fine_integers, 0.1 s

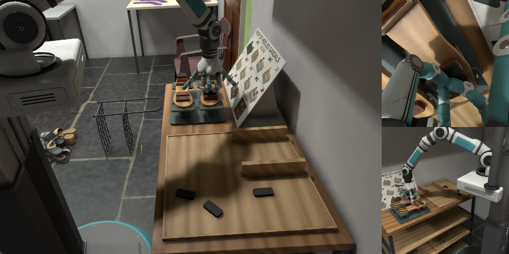R 605 257 893, 0 0 -100, -18 -98 0, 0, tips 0 -7 128, 106 -35 135, 6 7 128, -7 6 128, -104 -34 137. Base. Camera 298 -762 1442, 17 81 -56, 97 -24 -4
60454,25735,89328,31285,-2842,-5,39,0,-672,12752,10624,-3465,13513,599,680,12761,-674,566,12763,-10429,-3409,13660,0,0,0

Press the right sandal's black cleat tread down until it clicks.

60209,25832,87900,31282,-2835,-60,0,0,-504,12722,10124,-3265,13913,301,510,12759,-302,505,12807,-10129,-3309,13860,15,8,4
